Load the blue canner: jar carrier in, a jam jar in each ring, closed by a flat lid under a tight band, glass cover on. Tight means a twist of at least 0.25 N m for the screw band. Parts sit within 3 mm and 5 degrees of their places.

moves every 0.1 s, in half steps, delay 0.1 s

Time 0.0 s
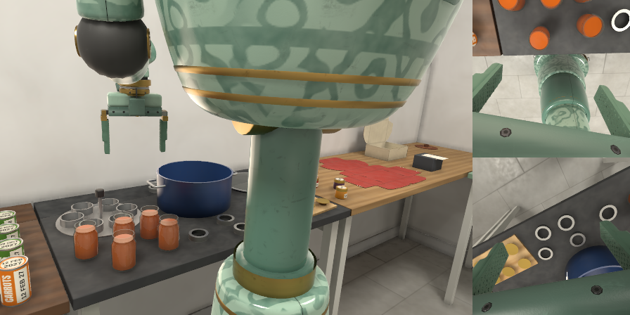C514 R528546468500600499407500463110e565496407 L444551438500600500593500537110e458495368

hold
B501499500
B503497498
B506494497
B509490495
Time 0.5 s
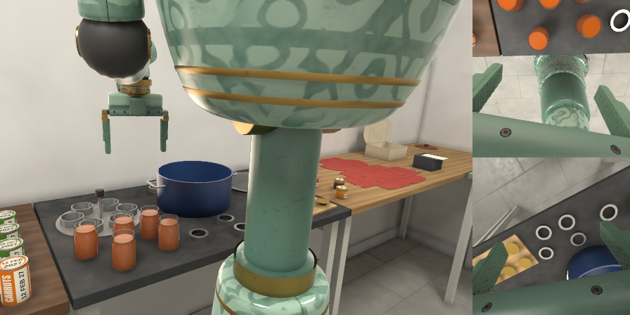C514 R529546469500600500407500463110e566496408 L445551440500600500593500537110e459495370

B511487494
B514484493
R502500501 B517481491
B519478490
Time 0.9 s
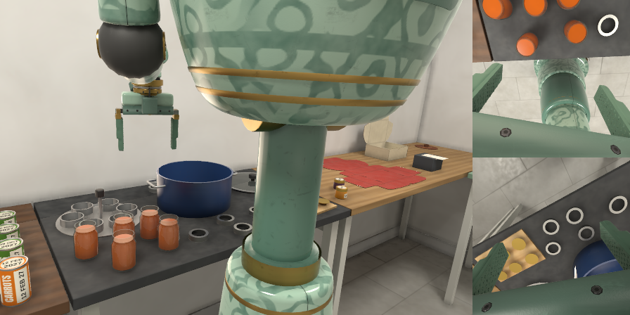C514 R535546477500600499406500465110e571496415 L451551450500600500594500535110e463495379

B521475489
B523473488
B525471486
B527469485
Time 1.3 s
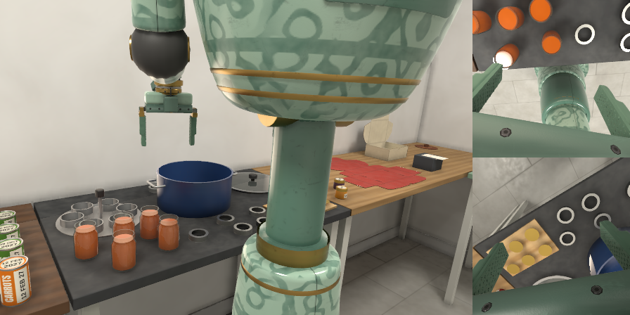C514 R547546490500600499405500469110e580496427 L461551466500600500595500531110e471495395

B528468485
B529467485
B530465484
L501498498 B531464483
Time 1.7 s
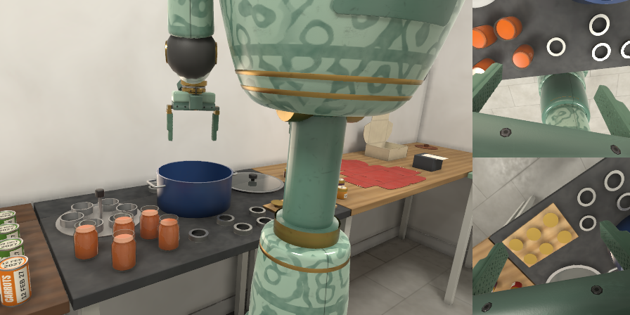C514 R561546506500600499404500474110e592496441 L475551486500600500596500527110e481495414

B532464483
B532464484
B532463484
B531464483
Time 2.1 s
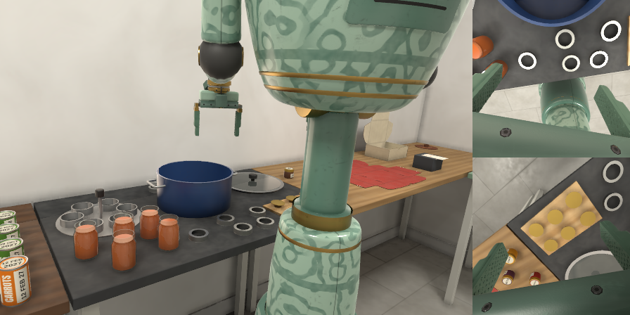C514 R579546523500600499402500478110e606496456 L491551507500600500598500522110e494495435

B530465483
B529466484
B528467485
B527469486
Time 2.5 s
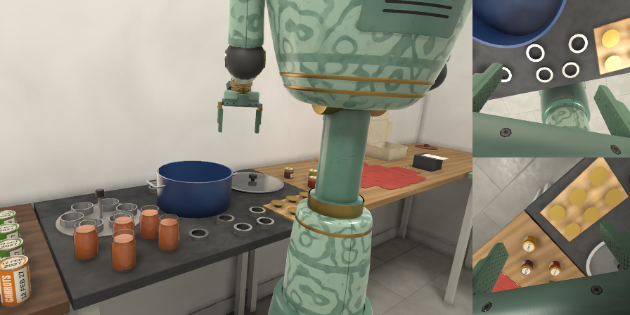C514 R596546537500600499401500483110e619496469 L507551525500600500599500517110e506495453

B526471487
B524473487
B522475488
B520478490
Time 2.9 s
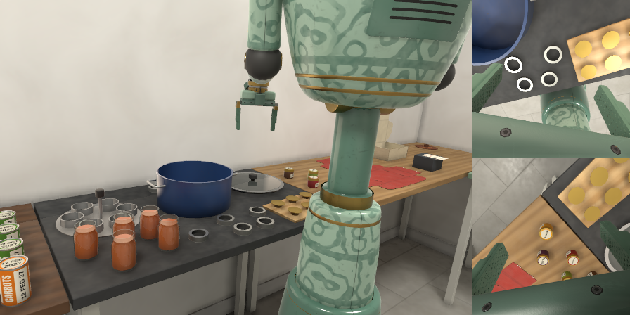C514 R610546548500600499401500487110e630496479 L521551540500600500599500513110e517495468

B517480491
B514483492
B512487494
B509490495
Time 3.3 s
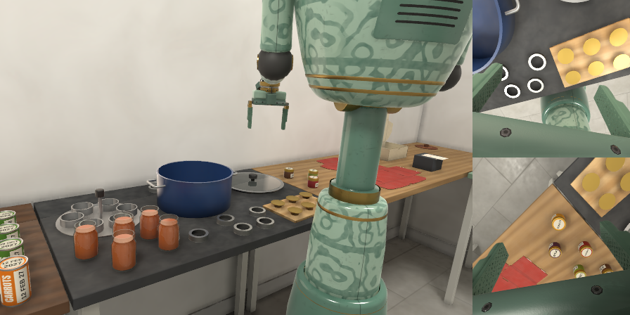C514 R619546555500600499401500490110e638496486 L530551549500600500599500511110e524495477

B506493496
B504496498
hold
hold
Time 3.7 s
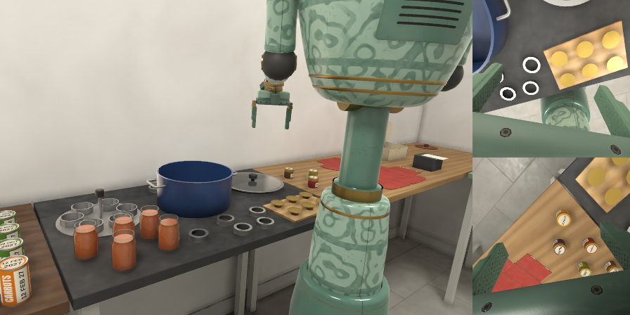C514 R621546556500600499400500490110e640496487 L532551551500600500600500510110e526495479

hold
R492504488498504516480 L478508491500504500460
R486506477496508537500 L456516482499510502500
R482496471498514558500 L430522470497514501500
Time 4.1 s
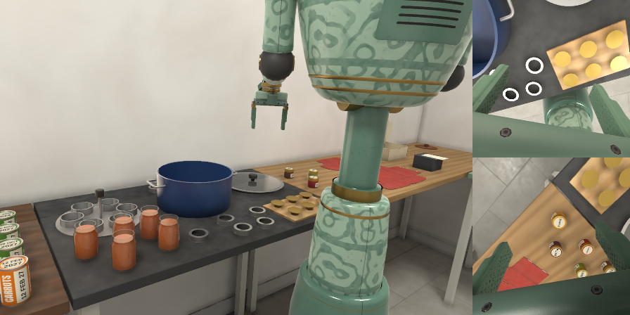C514 R619547554487599498401487493090e640497484 L527552549499600499600501506070e523496477

R482478469499520573500 L408526461497518501500
R491446475502526581500 L393524455497520501500
R503418486504530581500 L388520451497522501500
R519396495502530574500 L387514448497522501500
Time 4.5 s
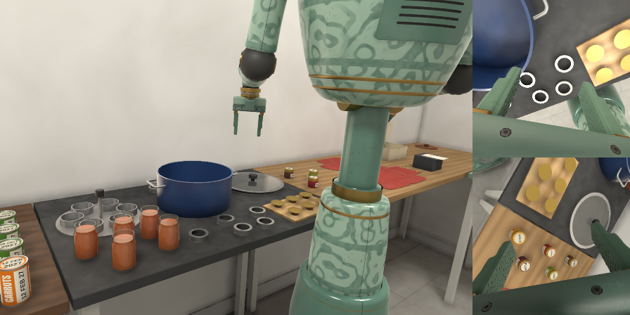C514 R617536549435576507425435510090e645498474 L505558540498600497600501491070e508496469

R530384499497528566500 L387508448497520503500
R536382495489524560500 L387500450497520501500
R538384487480518555500e570488483 L387492448497520501500
R538384481465514550500e579482487 L387486448497518501500
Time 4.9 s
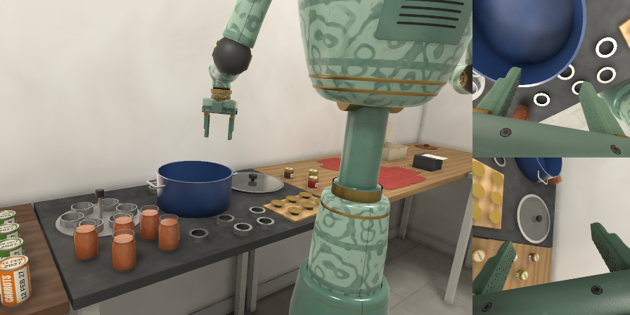C514 R625511548411542518464411527090e658496468 L480558528497600496597502476070e492492460

R535388477448512548500e587474488 L389480449498518499500
R534402479431514543500e589468488 L389474449499516497500
R529420486421514535500e582464490 L392466452500512496500
R523450496414518526500e570464492 L395458455502508496500
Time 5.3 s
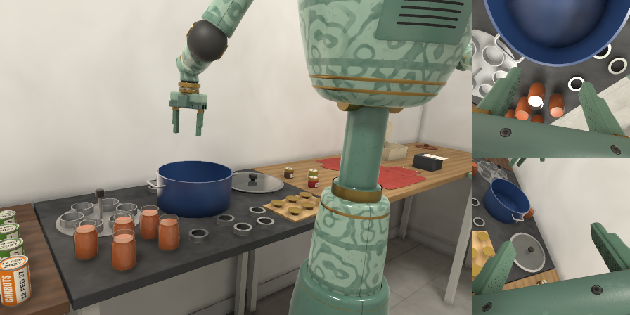C514 R632490544403520515496427568090e676490465 L456552517499600495593500464070e478484452

R519478508411522518500e556466495 L396452458502506496500
R515504517416526509500e543474496 L398446463502500494500
R514524525424530502500e532478496 L399436468502492494500
R512532524441528498500e520486497 L404430470502484494500
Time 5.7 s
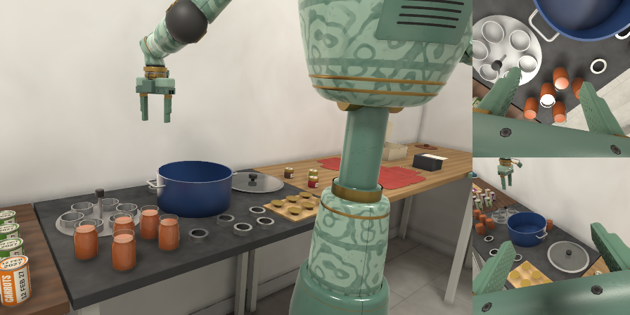C514 R636489547405523521517482597090e686483464 L434540509503600498593497464070e468475449

R510528517460522497500 L407426473503476497500
R505518509480512496500 L409422474503468499500
L409420474502462501500
L412424473498458504500
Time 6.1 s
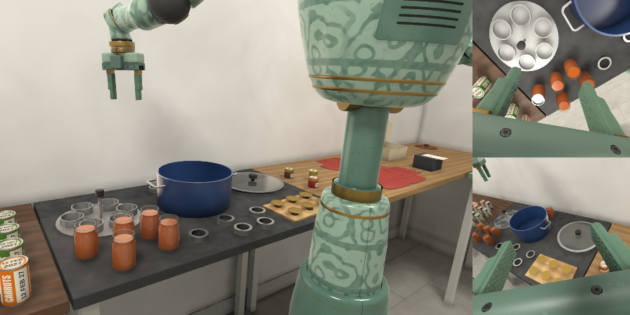C514 R637493550408529526527500596090e688482464 L413523504505600501599496486070e459465449

R500498500500500500500 L419430471498456506500
L436442476498464506500
L456460482498474506500
L479478489498486504500
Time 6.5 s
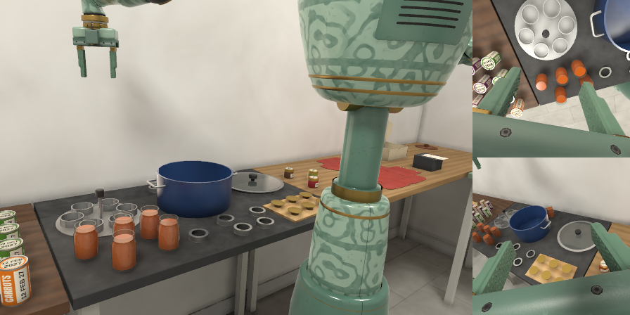C514 R637493550408530526527500596090e688482464 L399511499501600501599499514070e453456451

L493492495
L500500500
hold
hold
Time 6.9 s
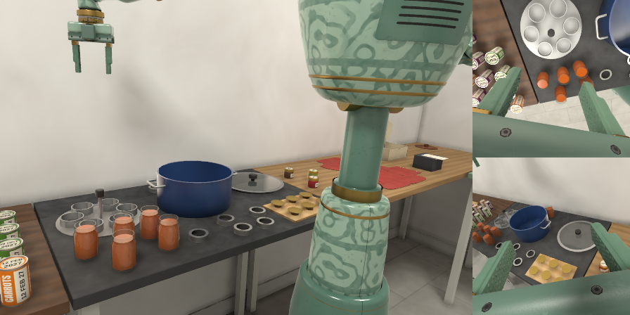C514 R637493550408530526527500596090e688482464 L398510498500600500599500515070e453455451

R500504500e507498499 L500504500
R501510498e522494498 L501510498e500510500
R503518499e530494499 L501518498e499514497
R502526501e530502501 L500526500e497520497
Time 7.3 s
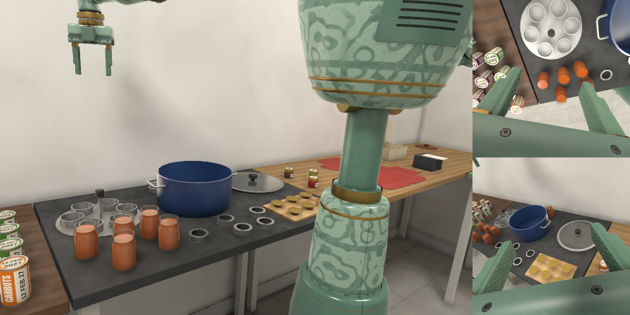C514 R637495550408529526527500596090e692481464 L398512498500600500599500515070e452457450

R500534500e525512502 L500532500e497526497
R500538500e523518501 L500538500e497534497
R500544500e521522502 L500544500e499538497
R501552498e516526502 L500552500e500540500
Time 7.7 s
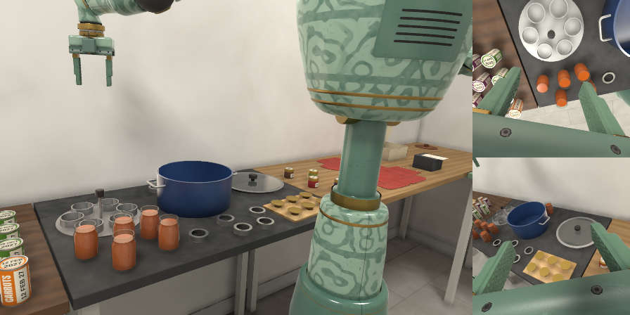C514 R637504550408530526527500596090e697485464 L398521498500600500599500515070e452464450

R501548498e514526502 L500548500e500538500
R500540500e512528503 L500540500e499538497
R500540500e510530502 L501540498e499538497
R500542500e510530502 L500542500e498538499
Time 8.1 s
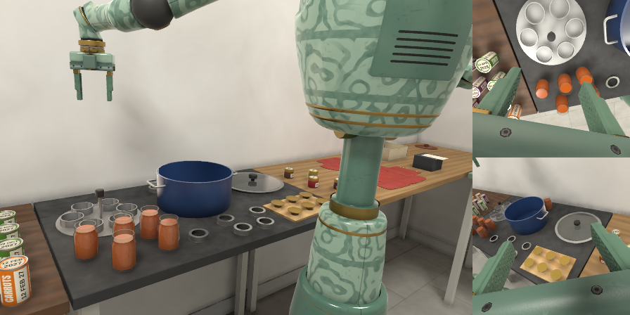C514 R637514550408529526527500596090e700491465 L398531498500600500599500515070e452473450

R500542500e510530502 L500542500e498538499
R500538500e508532501 L500538500e498538499
R501540498e508532501 L500538500e498538499
R501540498e508532501 L500538500e498538499
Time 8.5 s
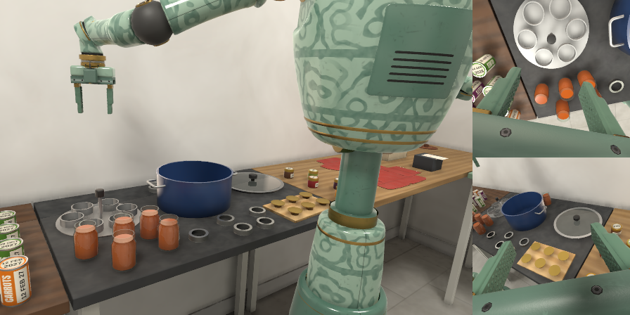C514 R637524550408530526527500596090e702498465 L398540498500600500599500515070e451481450

R500540500e507532503 L500540500e498540499
R500540500e507534503 L500540500e498540499
R502542501e506534502 L500542500e499540497
R500542500e506534502 L500540500e498538499
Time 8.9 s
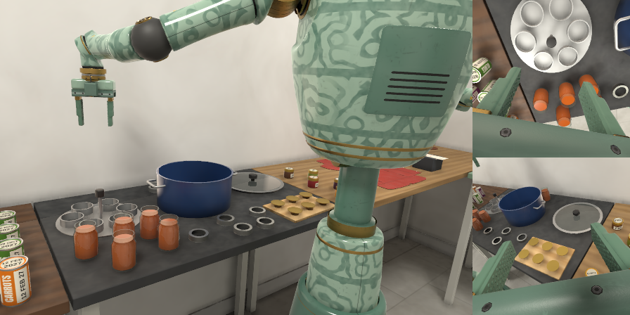C514 R637533550408530526527500596090e703505466 L398549498500600500599500515070e451490449

R500542500e506534502 L501542498e500540500
R500540500e506534502 L500542500e500540500
R500540500e506534502 L500540500e498538499
R500542500e506534502 L500540500e498538499
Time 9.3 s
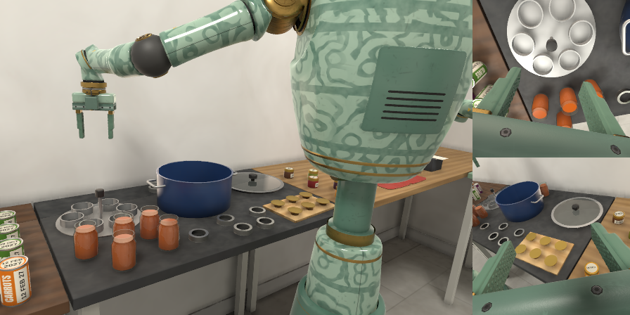C514 R637542550408530526527500596090e704513466 L398558498500600500599500515070e451499449

R501540498e506532502 L500540500e500540500
R501540498e506532502 L500540500e500540500
R500540500e506534502 L500542500e500538500
R500538500e505534504 L501540498e499538497
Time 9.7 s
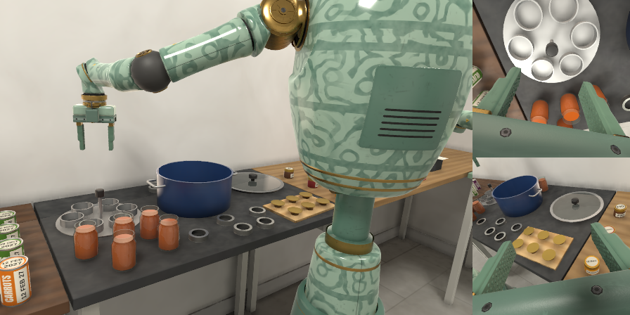C514 R637551550408530526527500596090e706520467 L398568498500600500599500515070e451507449

R500540500e505534504 L501540498e501540498
R502542501e503534503 L500540500e500538500
R502540501e504532502 L502538501e500536500
R500536500e506530502 L500536500e498536499
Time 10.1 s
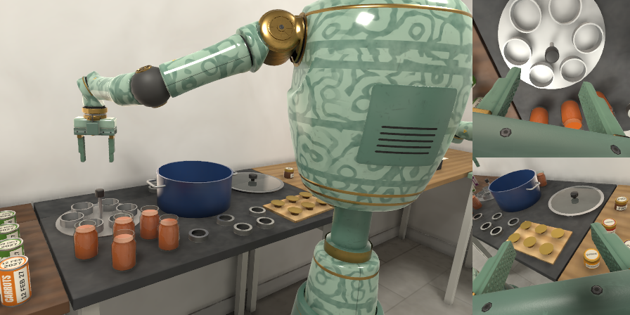C514 R637560550408530526527500596090e706528468 L398576498500600500599500515070e451516449

R498538499e506532502 L500540500e500538500
R500538500e506532502 L500538500e500538500
R500538500e506532502 L500538500e500538500
R500538500e506532502 L500538500e498538499
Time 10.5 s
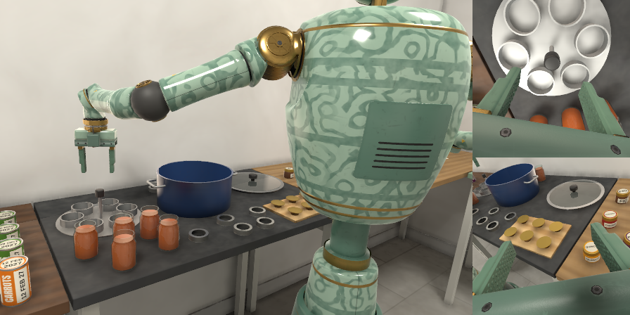C514 R637568550408530526527500596090e708534468 L398585498500600500599500515070e451524449

R500536500e507530503 L500536500e499538497
R501530498e507526503 L500528500e499534497
R501522498e506518502 L500520500e499524497
R500512500e505508504 L501514498e498512499
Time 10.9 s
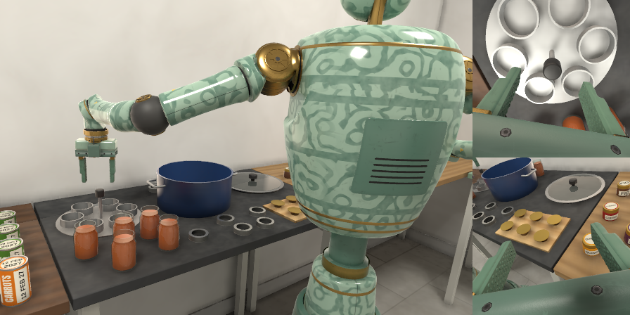C514 R637575550408530526527500596090e709540469 L398592498500600500599500515070e450531448

Re503500503
hold
hold
hold
L501530503
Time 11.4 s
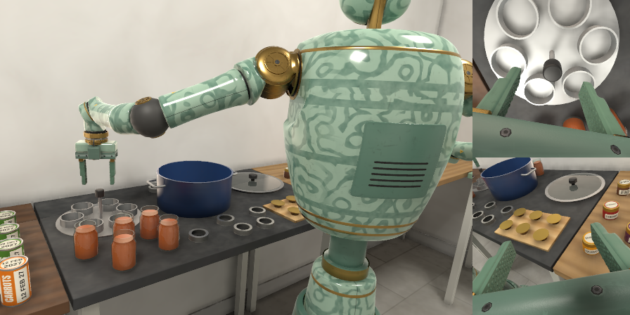C514 R637575550408530526527500596090e710540469 L398592498500600500599500515070e450531448

L502554505
L501548503
L500530500
L501514498
